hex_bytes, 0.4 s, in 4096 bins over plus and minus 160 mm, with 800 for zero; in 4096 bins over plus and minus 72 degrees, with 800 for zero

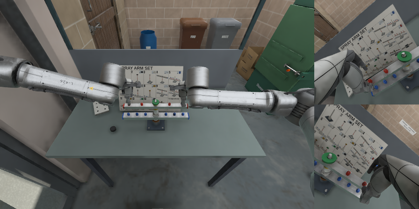R 126 462 495, 0 100 0, -1 0 100, 28, tips 15 20 122, 17 82 123, 6 47 80, -11 43 71. L -139 450 497, 0 100 0, 0 0 -100, 29, tips 13 -19 134, 16 -82 135, 6 -47 80, -11 -44 71. Base. Head -1 45. Camera 662, 0 71 71, 100 0 0

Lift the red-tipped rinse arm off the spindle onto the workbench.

7FD8078E980180280EB9A8008008008008008008008008008008008007F380A8E9800800800B95800800800800800800800800800800800800800800800800800
